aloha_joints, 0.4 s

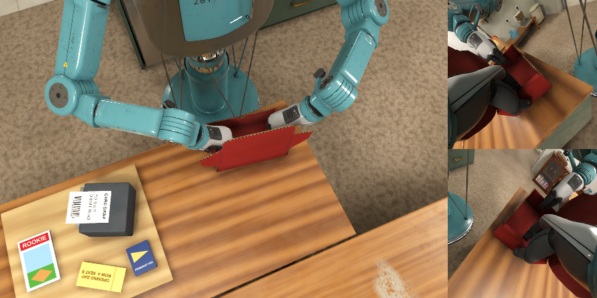R joints 50 38 -50 106 71 -78 -32, 444 -136 32, -1 -14 -99, 13 98 -14, 0, tips 16 35 124, 17 55 123, 7 45 62. L joints 59 24 -56 89 79 -77 -49, 468 48 32, 1 3 -100, 16 99 3, 0, tips 17 -35 123, 17 -55 123, 7 -46 61. Torso joints 269. Base. Camera 784 -237 930, -34 13 -93, 37 93 -1
[1.021, 0.418, -0.984, 1.558, 1.372, -1.349, -0.859, 0.00, 0.017, -0.035, 0.123, 0.017, -0.055, 0.123, 0.007, -0.046, 0.061, 0.877, 0.669, -0.871, 1.854, 1.235, -1.365, -0.553, 0.00, 0.016, 0.035, 0.124, 0.017, 0.055, 0.123, 0.007, 0.045, 0.062, 0.269, 0.000, 0.000, 0.000]

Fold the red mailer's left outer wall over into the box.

[0.988, 0.510, -0.954, 1.702, 1.369, -1.354, -0.759, 0.00, 0.016, -0.044, 0.121, 0.018, -0.049, 0.121, 0.006, -0.045, 0.063, 0.910, 0.626, -0.890, 1.871, 1.243, -1.406, -0.543, 0.00, 0.019, 0.050, 0.119, 0.018, 0.048, 0.121, 0.007, 0.045, 0.062, 0.269, 0.000, 0.000, 0.000]
